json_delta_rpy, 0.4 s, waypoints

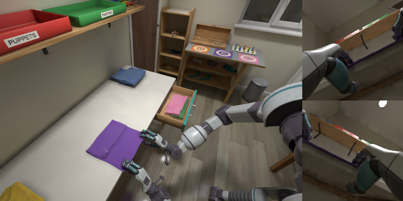R 679 -135 776, 98 11 -17, 17 -2 99, 57, tips 21 20 153, 30 97 155, 6 97 155. L 679 77 777, 98 -11 -18, -18 0 -98, 57, tips 21 -20 153, 30 -97 155, 6 -97 154. Base. Camera 434 352 1649, 28 -68 -68, -91 -41 4

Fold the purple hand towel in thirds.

{"right": {"position": {"x": -9.2, "y": 0.2, "z": -1.8}, "rotation": {"roll": 0.1, "pitch": 0.3, "yaw": 0.0}, "grip": 0.45, "thumb": {"thumb_x": 0.2, "thumb_y": -0.4, "thumb_z": 0.0}, "index": {"index_x": -0.5, "index_y": -2.5, "index_z": -0.2}, "middle": {"middle_x": 0.9, "middle_y": -4.0, "middle_z": -1.0}}, "left": {"position": {"x": -10.7, "y": 0.2, "z": -1.2}, "grip": 0.45, "thumb": {"thumb_x": 0.1, "thumb_y": -0.1, "thumb_z": 0.0}, "index": {"index_x": 0.0, "index_y": 3.0, "index_z": 0.0}, "middle": {"middle_x": -1.0, "middle_y": 3.0, "middle_z": 0.0}}, "base": {"forward": 0.0, "left": 0.1, "turn_left": 0.0}}
